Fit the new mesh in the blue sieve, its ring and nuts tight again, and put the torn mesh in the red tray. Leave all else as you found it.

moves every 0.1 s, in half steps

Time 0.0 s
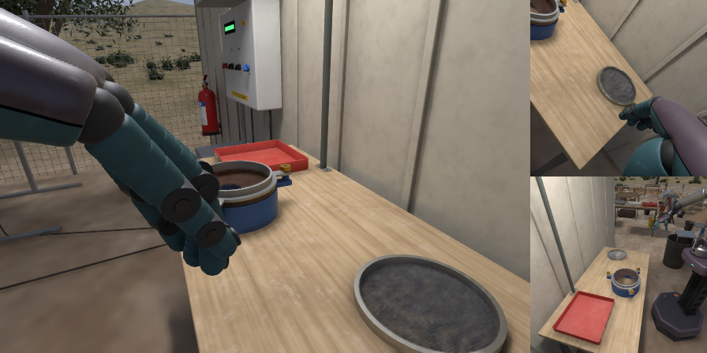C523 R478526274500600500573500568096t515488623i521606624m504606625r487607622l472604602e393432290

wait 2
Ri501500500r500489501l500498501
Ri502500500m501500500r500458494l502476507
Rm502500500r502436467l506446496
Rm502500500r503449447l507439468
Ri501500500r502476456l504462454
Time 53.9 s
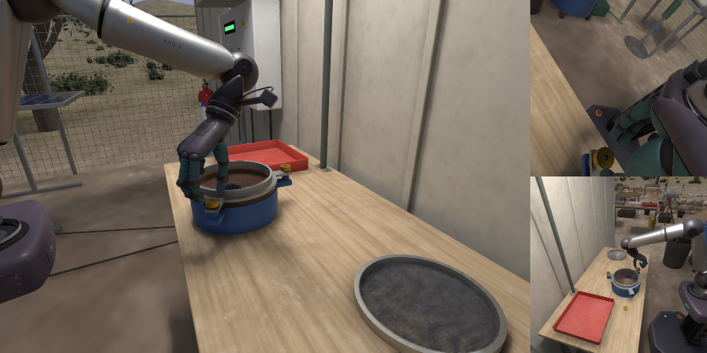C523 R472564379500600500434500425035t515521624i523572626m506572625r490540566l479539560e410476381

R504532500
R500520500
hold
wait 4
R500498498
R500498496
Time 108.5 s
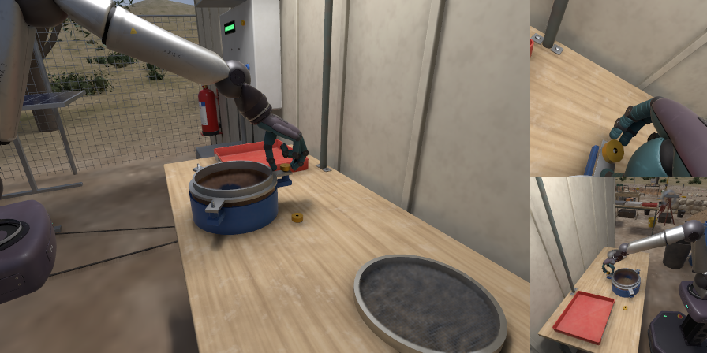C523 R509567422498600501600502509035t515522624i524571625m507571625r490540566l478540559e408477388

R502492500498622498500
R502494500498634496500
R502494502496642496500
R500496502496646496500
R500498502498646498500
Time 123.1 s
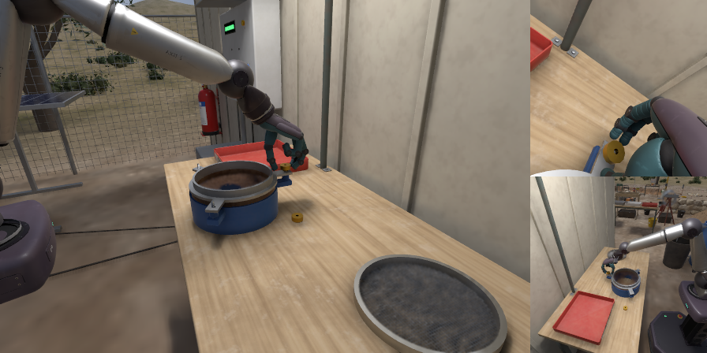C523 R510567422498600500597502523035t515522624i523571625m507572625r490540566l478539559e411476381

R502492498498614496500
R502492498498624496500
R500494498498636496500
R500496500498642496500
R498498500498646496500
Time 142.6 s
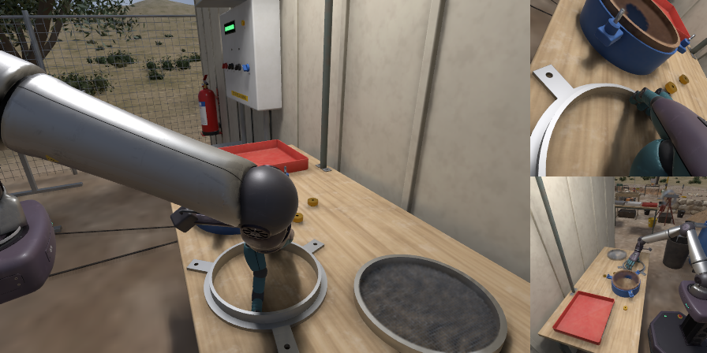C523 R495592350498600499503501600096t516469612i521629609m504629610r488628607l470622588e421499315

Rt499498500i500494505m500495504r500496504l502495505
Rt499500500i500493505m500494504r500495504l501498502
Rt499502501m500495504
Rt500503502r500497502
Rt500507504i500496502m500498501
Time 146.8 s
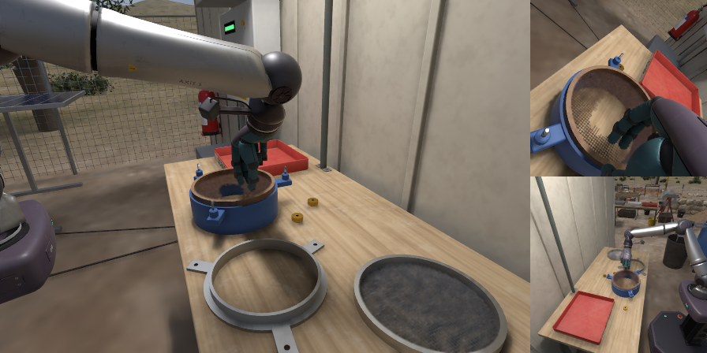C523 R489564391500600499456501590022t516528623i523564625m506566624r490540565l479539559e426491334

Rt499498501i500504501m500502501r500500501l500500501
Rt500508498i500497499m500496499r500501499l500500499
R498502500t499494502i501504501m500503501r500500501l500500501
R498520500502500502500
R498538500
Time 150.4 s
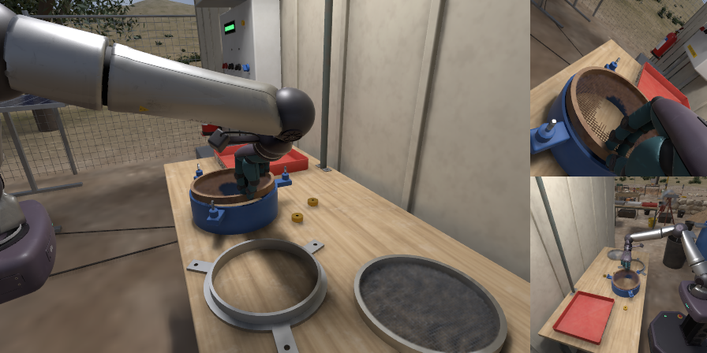C523 R489570391491598518457480588000t515539623i524553625m506554625r491541558l479540552e431499328

R500478494531500514500t508545470i492473484m498476484r499501499l500501499
R500478496523500511500
R498472498
R498462502t508543471i492471483m498474481r500501499l500501499
R496454510504502502500
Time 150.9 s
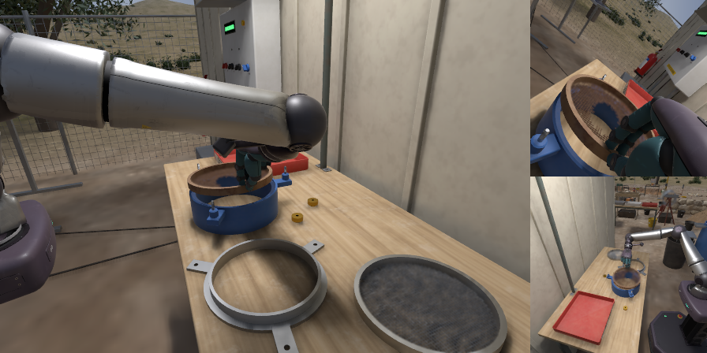C523 R489564391485594530459467585000t515540622i524553626m506555626r490542556l478542551e432504324

R497454526502506500500
R493462552502514500500
R490476582502522500500
R489488606502528500500t509542472r500501500
R486498619502532500500
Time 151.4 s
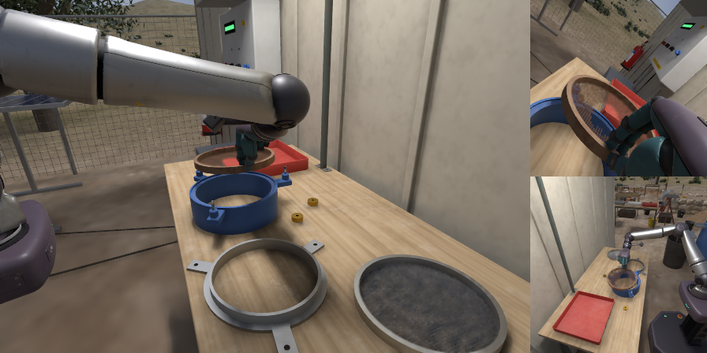C523 R488559405489594532470466589000t515540622i524554626m506555626r490542556l478542551e429498327

R488502624500534500500
R486504625500536500500
R488506628500536500500
R488506628502536500500
R488506626502536498500
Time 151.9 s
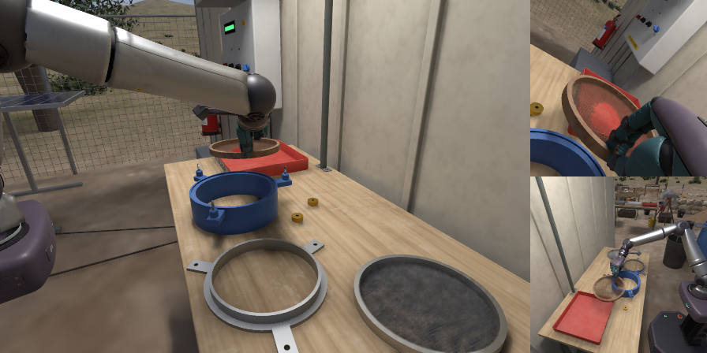C523 R487560431497594534493466594000t515540622i524554626m506555626r490543556l478542551e428492336

R488506626502534498500t508542473m498473480
R486506625502534498500
R488506628502534498500
R488508628502536498500
R488514626502536498500
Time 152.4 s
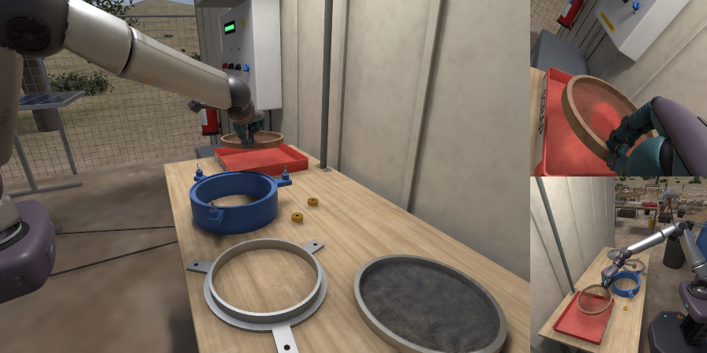C523 R485562457505594533516466593000t515540622i524554626m506555626r490543556l478542551e429489349

R488524616502534498500
R491536600502528498500
R492548574500520498500
R496554546500514498500
R497546522
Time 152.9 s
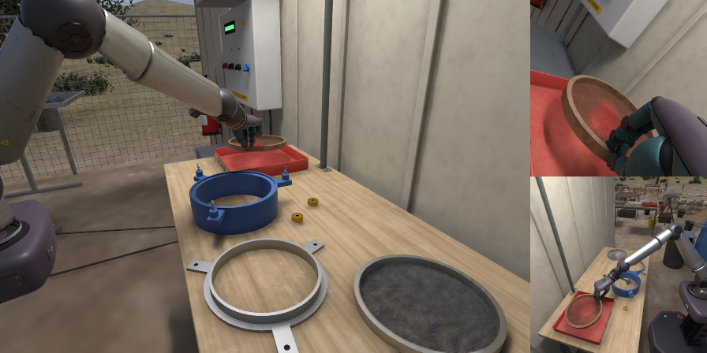C523 R483571475511594532531466589000t515540622i524554626m506555626r490543556l478542551e431490365

hold
Rt509541474i492470482m498472479
R498500498502500500500
hold
hold
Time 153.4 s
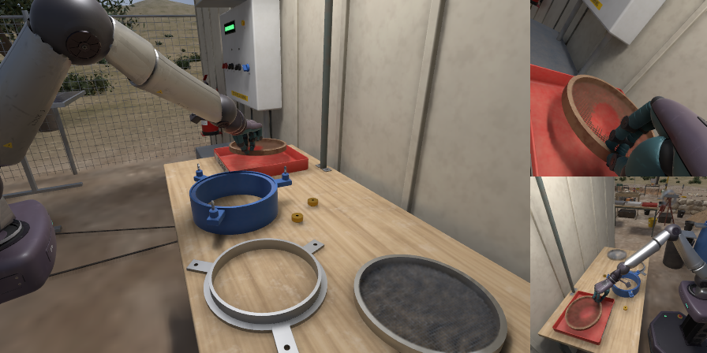C523 R483574475511594532532466589000t515540622i524553626m506554626r490543556l478542551e433492366

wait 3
R500496498
hold
hold
R500516496504500498500
R502536496504500496500
R502552494506500496500
R502552496
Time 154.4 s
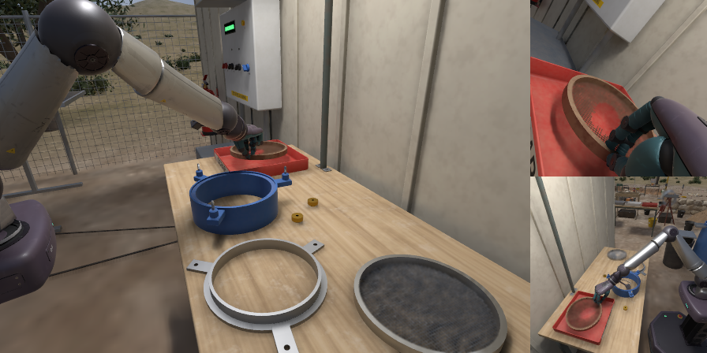C523 R484578475512593533531464588000t515540622i524553626m506554626r490543556l478542551e437496363

R500544498504500498500
R498536498504500498500t509541475m498472478
R498526498504500498500
R498516496506500496500
R498510498
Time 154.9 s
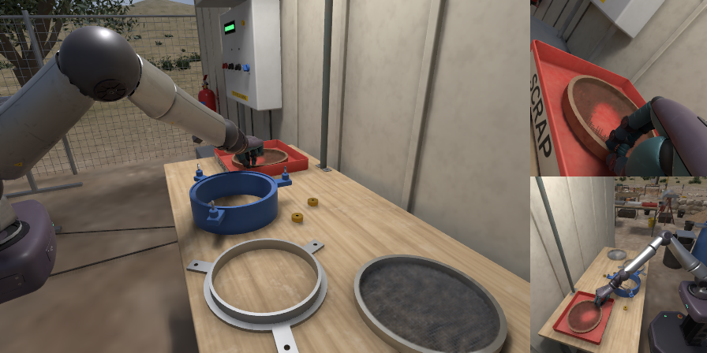C523 R484586474514592536531462587000t515539623i524553626m506554626r490543556l478542551e443505359

R498508498506500498500
hold
hold
hold
hold
Rt506532483i494476487m498478484
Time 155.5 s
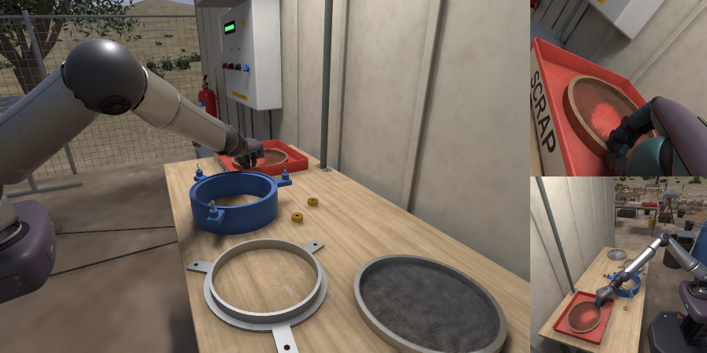C523 R484587474514592538530460586000t515539623i524553626m506554625r490543556l478542551e445508357

Rt502512496i498491497m500492496
Rt500499500i500501500m500501500
Rt500497500i500503500m499503500
Rt500495499i500504499m499504499
Rt500487501i500514499m499513499r500500503l500498504
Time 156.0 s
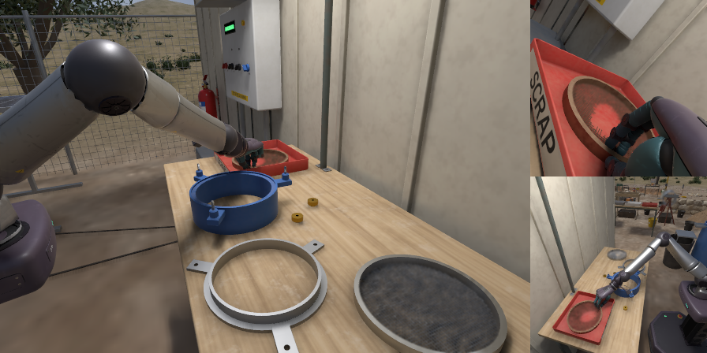C523 R484587474514591538530459586008t515535622i524558626m506558625r490543556l478542551e445509357

Rt500487501i500513499m500511499r500499504l500499503
Rt500493502i499508500m500507500r500498507l501498506
Rm501501500r500499504l500499503
Rt500496501i500499500r499501503l500500503
R498498498t500495501r500500502l500500502
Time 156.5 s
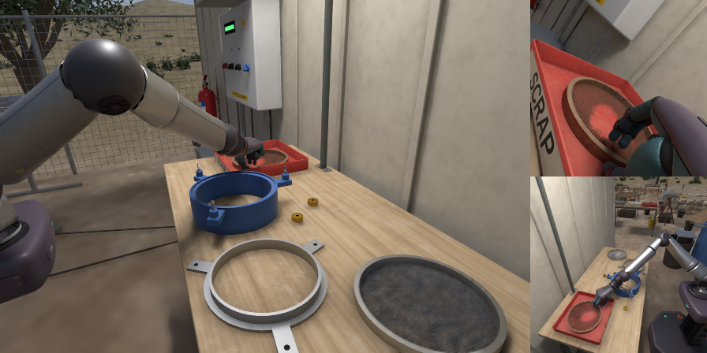C523 R484587474514591538530459586024t515529624i523568625m506567625r490541563l478540556e445508357

R498476500t499495501r500500502
R498446500
R498412500r500499501l501500501
R498396496t500501500r500499501
R505402480498504500500t500502500l500500501
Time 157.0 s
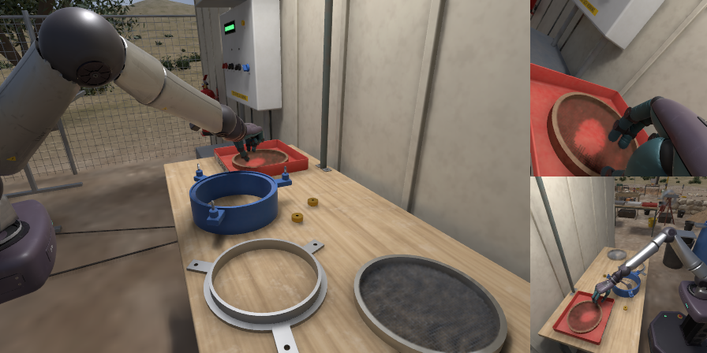C523 R484573474514591538530459586028t515524625i524567625m507567625r490540565l479540559e439499358

R512420457498508500500r500500501
R524444423496514502500
R533464394496518502500
R540480372496520502500
R543490364496522502500
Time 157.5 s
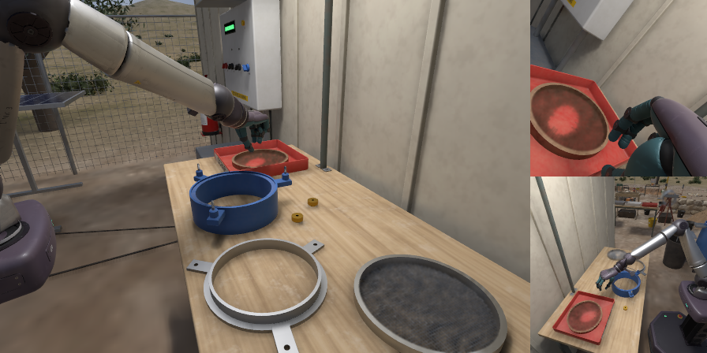C523 R490564456518592534540462583026t515526625i524568625m507567625r490541566l478540559e428487351

R543494364496522504500
R545496364494524504500e456476450
R543496364496524504500e456478456
R543498364496524504500e456480460
R543498362496522504500e460484462
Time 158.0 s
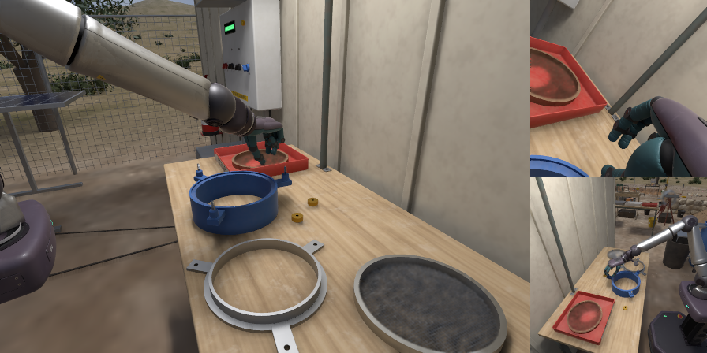C523 R500563427520594528555465576026t515526625i524568625m507567625r490541566l478540559e419483339

R545496364494524504500e464486464
R545496364494524504500e466488468
R545496364496524504500e469490472
R543498364496522504500
R543496364496522504500
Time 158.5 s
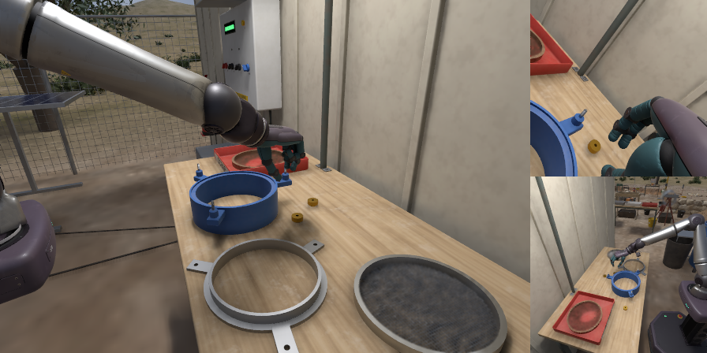C523 R509563399522595521567469567026t515526625i524568625m507567625r490541566l478540559e413481332

R543496364496524504500
R545496364496524504500
R543496364496524504500
R543496364496524504500
R543496364498524504500
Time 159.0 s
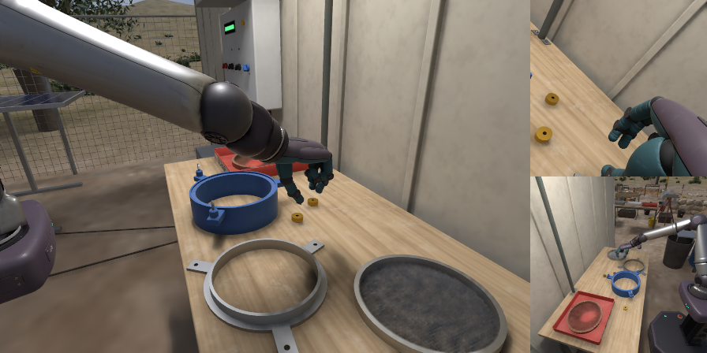C523 R519562370522596515579473555026t515526625i524568625m507567625r490541566l478540559e410481329

R545496364498524504500
R545498364498522504500
R545500364496522504500
R543508366496524504500
R540522372498524504500
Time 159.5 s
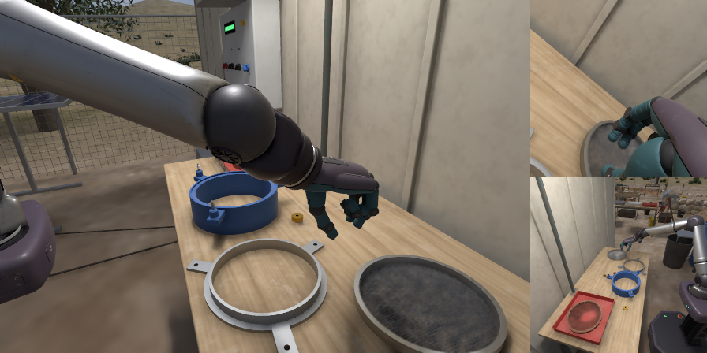C523 R528563342521597510588477542026t515526625i524568625m507567625r490541566l478540559e413485325

R536548388498520504500
R529570407498516504500
R519580439
R510576466498506500500
R503552488
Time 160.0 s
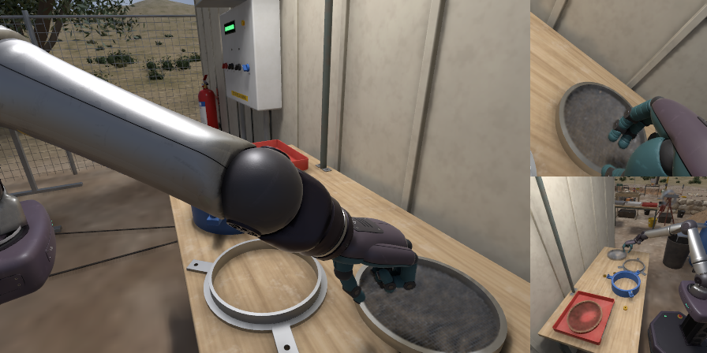C523 R534577326520598507592479534026t515526625i524568625m507567625r490541566l478540559e420494319

hold
hold
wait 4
R496498502
hold
hold
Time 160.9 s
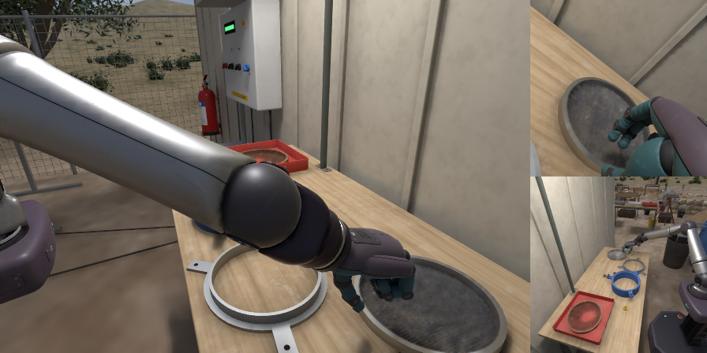C523 R533579326520598507592479534026t515526625i524568625m507567625r490541566l478540559e420495318

hold
R500510500
R502524500
R502536502500500502500
R502538502
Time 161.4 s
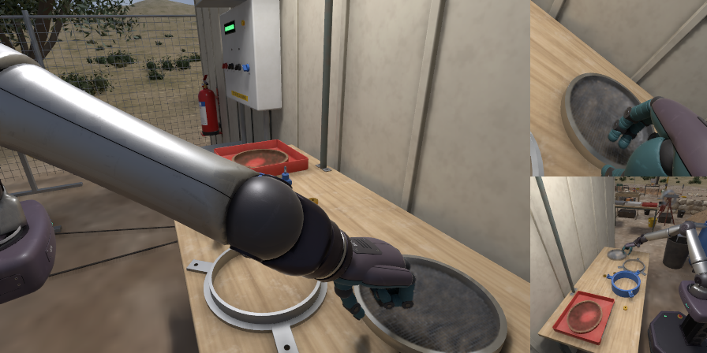C523 R534583326519598507592479534026t515526625i524568625m507567625r490541566l478540559e421497317

R502534502
R500528500
R498516500
hold
R496502502
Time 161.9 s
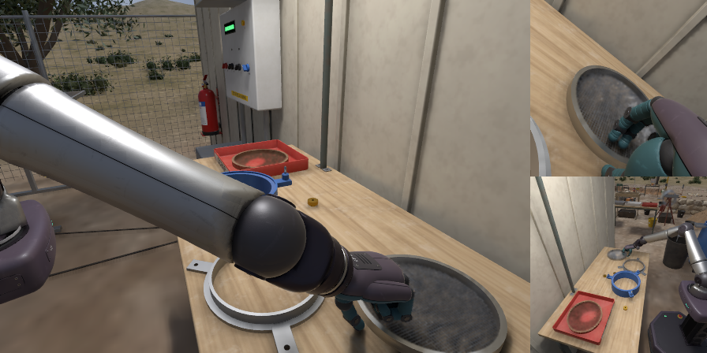C523 R534588326519598507592480534026t515526625i524568625m507567625r490541566l478540559e423500316

R498500502
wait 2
Rt501506500i500496500m500495500
hold
Ri500496500m500495500
Rt500505500i500496500m500495500
Rt500505500i500496500m500495500
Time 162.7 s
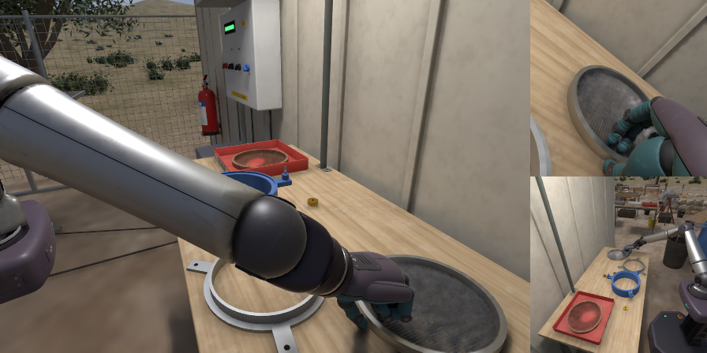C523 R534588326519598507592480534015t515532625i524563625m507561625r490541566l478540559e423500316

Rt500505500i500496500m500495500
Rt500500499i500496500m500495500
Ri500496500m500495500
Rt500499500i500495500m500499500
Rt500499500i500495500
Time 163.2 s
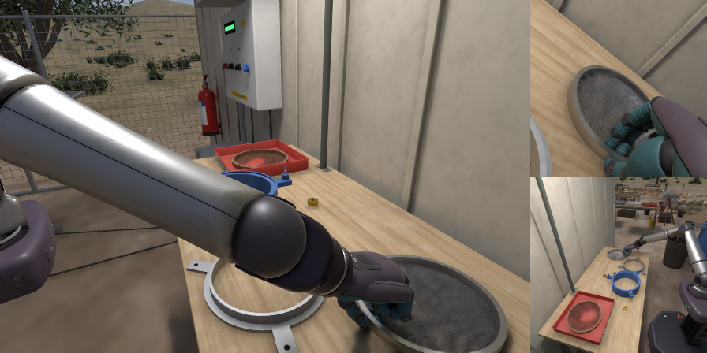C523 R534588326519598507592480534007t515534624i524556625m507555626r490541566l478540559e423500316

Ri500495500
Rt500509498i499496499m499495498
Rt503529488i496487494m499485493r500500498l501500498
Rt506545474i494479488m498478487r500500497
Rt508548468i494475485m497476484l501500497
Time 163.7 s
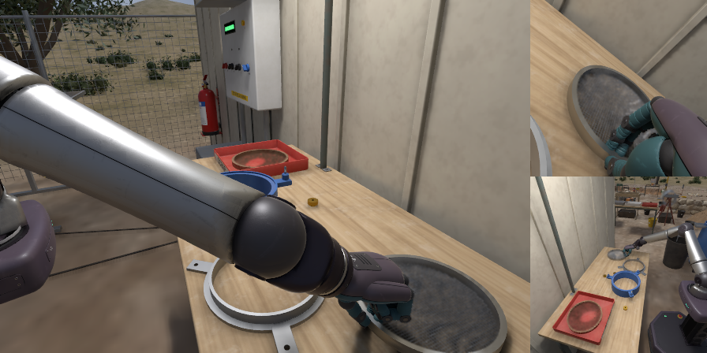C523 R534588326519598507592480534001t515537624i523553625m508553625r490541564l479540558e423500316

Ri494474485m496476484r500500497
R496490500502500494500m497475484r500500497l500500498
R496478500505500486500l500500498
R494466500507500480500r500500497l500501498
R494460500507500478500
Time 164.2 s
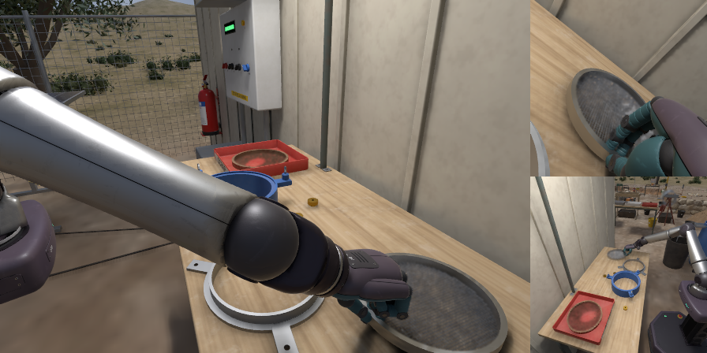C523 R534586326524597509591474533001t515538623i524554625m506554626r490540560l479540554e420501312

R496454500507500482500m497474482r500501497l500501498
R496448500505500488500
R498438500t508544470m497472480r500501498l500501498
R496432504502498496500
R487430513502490498500
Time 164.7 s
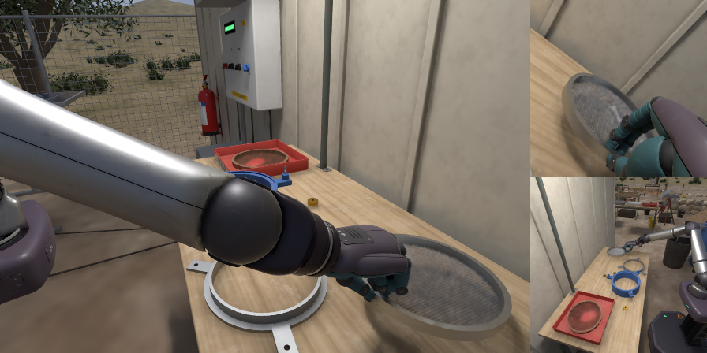C523 R534575326532594511588466532001t515539623i524554625m507555626r490541557l478542552e415498309

R475432529502478498500t508544471r499501499l500500499
R459438550500462498500e476476505
R444448571500448498500
R432460587500436498500
R425470596502428500500
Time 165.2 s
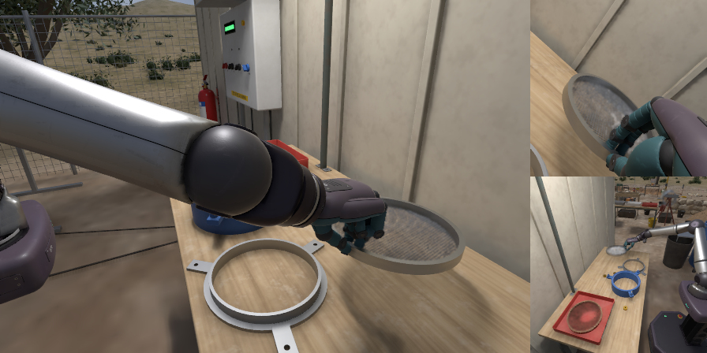C523 R526564337528594519576466555001t515539623i524554625m507555626r490542556l478542551e410493310

R423478598502426500500
R423482602502424500500
R423482604502424500500
R423482604500424500500
R423482602500424500500m497471479r500501499
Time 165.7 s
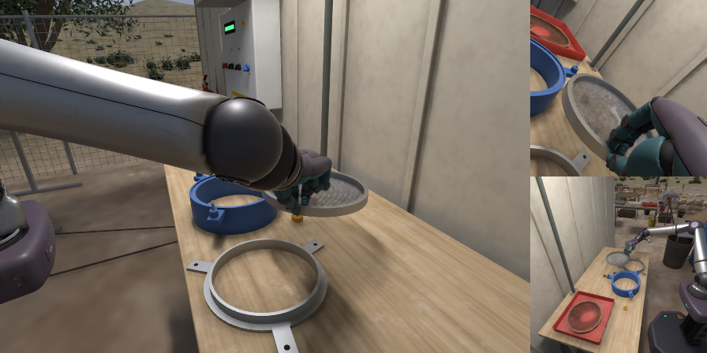C523 R510560359514594531538466586001t515539623i524554625m507555626r490542556l478542551e412495310

R423484602500424500500
R423484604502424500500
R425484606502426500500
R429490599502430500500
R436504587500438502500
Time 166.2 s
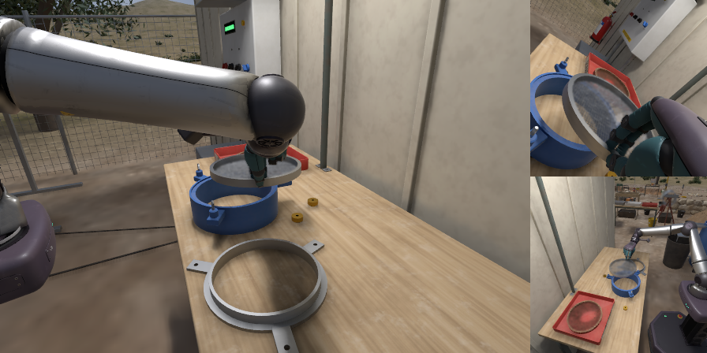C523 R494557380497594534489466593001t515539623i524554625m507555626r490543556l478542551e420498315

R449518568502452502500
R466530544502468502500
R481528523502484500500
R492520510
R496508504500498500500t508544472m497471478
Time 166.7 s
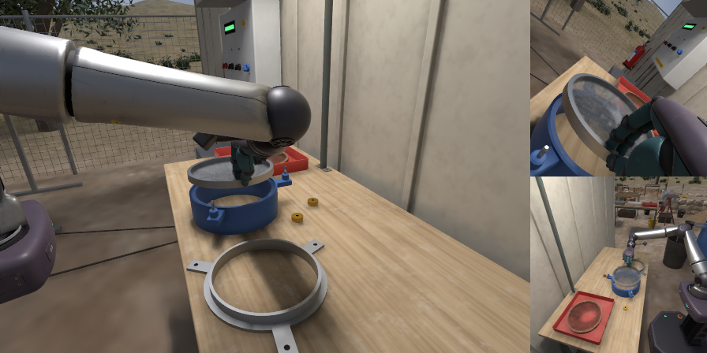C523 R487562389489594532467466588001t515539623i524554625m506555626r490543556l478542551e426501318

hold
R498498500
hold
R498500498
R500512498502500498500
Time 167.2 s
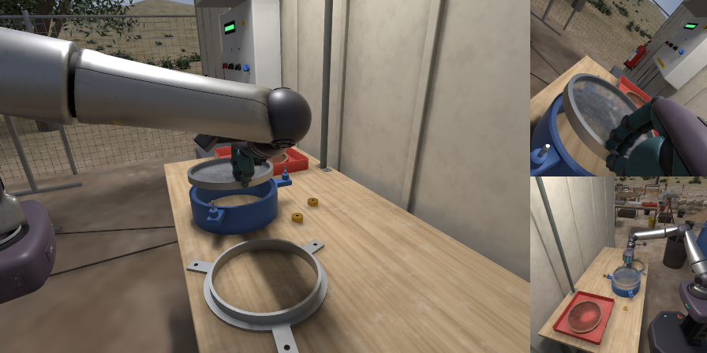C523 R487563390488594532467466588001t515539623i524554625m506555626r490543556l478542551e427501319

R502526496500502496500
R504532496
R502530496500500496500
R498522500502500498500t508543472i494474485m497470477
R496516504
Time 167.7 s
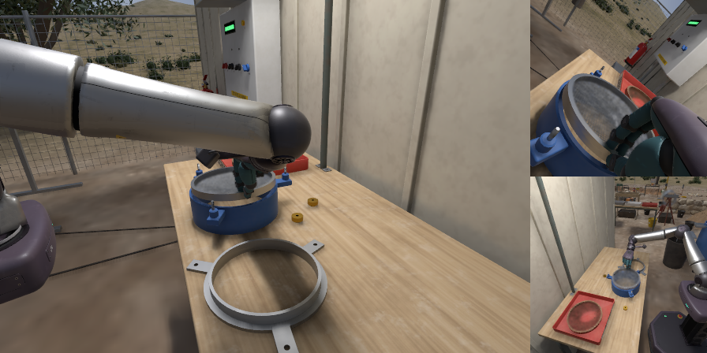C523 R488569389491594532467467588001t515539623i523554625m506554626r490543556l478542551e428504318

R496510506504500500500
R496508506504500502500
R496506504506500502500
R498506502506500502500
R498506500
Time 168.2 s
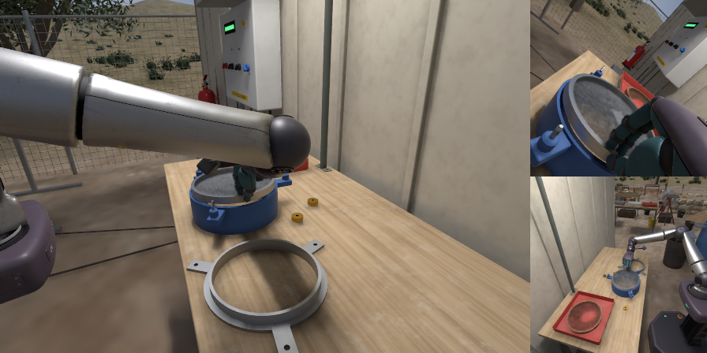C523 R488571390490593534467464587001t515539623i523554625m506554626r490543556l478542551e428505317

R498508500506500502500
R498508500
R498508498506500502500
hold
hold
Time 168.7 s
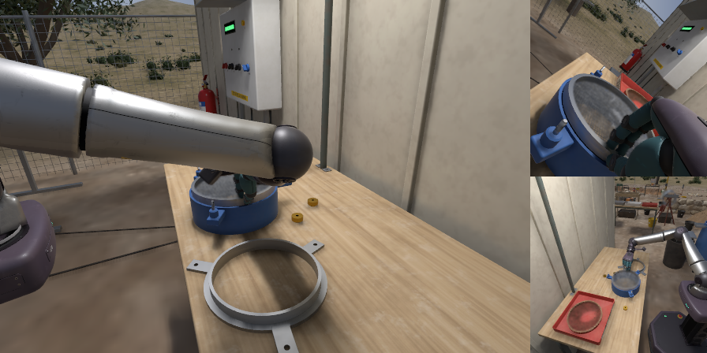C523 R488572390489592537468461586001t515539623i523554625m506555626r490543556l478542551e429508316

Rt508543473m497470475
hold
hold
Rt503524490i497486494m498483490
Rt500501500i500500501m500500501
Rt500498500i500502500m499502500
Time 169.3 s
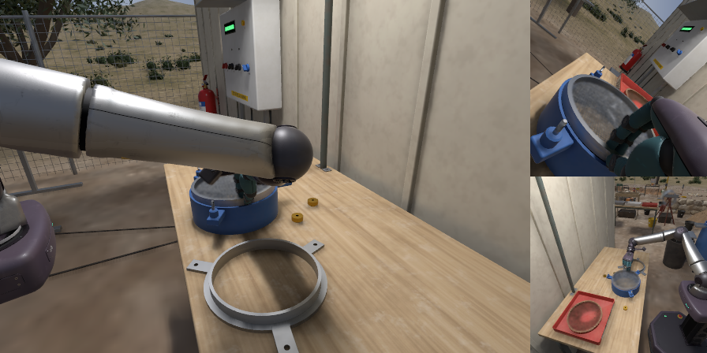C523 R488572390489592537468461586002t515538623i523555626m508556626r490543556l478542551e429508316

Rt500496500i500504500m499503500
Rt500489500i500512499m500510498r500499502l500499501
Rt500484501i500514498m500514498r500497503l501497503
Rt500482502i500509499m499510499r500498506l501498505
Rt500488502m499504500r500499504
